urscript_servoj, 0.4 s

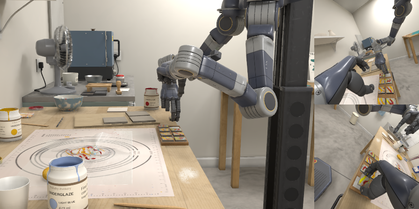R joints 39 45 -92 100 65 -64 -35, 354 20 914, 0 0 -100, -2 100 0, 33, tips 15 22 124, 24 70 125, 6 70 125, -10 42 56, -22 42 51. L joints 67 30 -33 89 99 -115 -55, 373 254 1063, -7 -61 -79, -35 75 -55, 49, tips 15 -15 124, 24 -79 125, 7 -79 125, -10 -40 66, -21 -39 60. Torso joints 671. Base. Camera 486 1407 1206, -5 -98 -17, -100 5 0
servoj([0.6813, 0.7776, -1.6095, 1.7468, 1.1404, -1.1211, -0.6182]) # right
rq_move(166) # right
set_thumb([0.015, 0.022, 0.124]) # right
set_index([0.024, 0.070, 0.125]) # right
set_middle([0.006, 0.070, 0.125]) # right
set_ring([-0.010, 0.042, 0.056]) # right
set_little([-0.022, 0.042, 0.051]) # right
servoj([1.1626, 0.5267, -0.5767, 1.5459, 1.7216, -2.0103, -0.9670]) # left
rq_move(124) # left
set_thumb([0.015, -0.015, 0.124]) # left
set_index([0.024, -0.079, 0.125]) # left
set_middle([0.007, -0.079, 0.125]) # left
set_ring([-0.010, -0.040, 0.066]) # left
set_little([-0.021, -0.039, 0.060]) # left
set_torso([0.671])
set_base([0.000, 0.000, 0.0000])

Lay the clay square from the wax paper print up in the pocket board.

servoj([0.6866, 0.7730, -1.6141, 1.7422, 1.1405, -1.1165, -0.6267]) # right
rq_move(206) # right
set_thumb([0.016, 0.035, 0.121]) # right
set_index([0.023, 0.064, 0.124]) # right
set_middle([0.006, 0.063, 0.123]) # right
set_ring([-0.010, 0.043, 0.056]) # right
set_little([-0.021, 0.042, 0.051]) # right
servoj([1.2957, 0.5902, -0.7288, 1.5374, 1.7915, -2.0081, -1.1382]) # left
rq_move(123) # left
set_thumb([0.015, -0.014, 0.124]) # left
set_ring([-0.010, -0.040, 0.065]) # left
